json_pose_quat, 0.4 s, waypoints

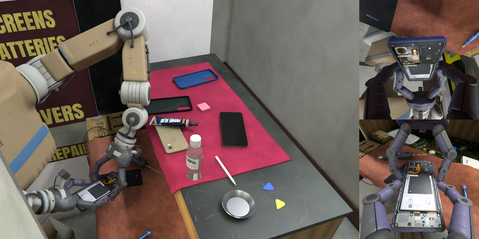R 259 159 109, 24 81 -53, 96 -29 0, 71, tips 0 -43 146, 0 44 147. L 269 186 104, -18 -59 -79, 96 -29 0, 75, tips 0 46 146, 0 -45 147. Camera 738 -224 846, -35 68 -64, 89 46 0
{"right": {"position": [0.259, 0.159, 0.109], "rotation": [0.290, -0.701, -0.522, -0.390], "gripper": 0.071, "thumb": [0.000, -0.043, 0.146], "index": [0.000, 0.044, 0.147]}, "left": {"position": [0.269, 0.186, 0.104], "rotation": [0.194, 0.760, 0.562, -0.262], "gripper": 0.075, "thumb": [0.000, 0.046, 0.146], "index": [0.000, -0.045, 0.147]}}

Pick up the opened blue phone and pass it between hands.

{"right": {"position": [0.260, 0.159, 0.110], "gripper": 0.056, "thumb": [0.000, -0.036, 0.146], "index": [0.000, 0.032, 0.146]}, "left": {"gripper": 0.056, "thumb": [0.000, 0.029, 0.144], "index": [0.000, -0.016, 0.142]}}
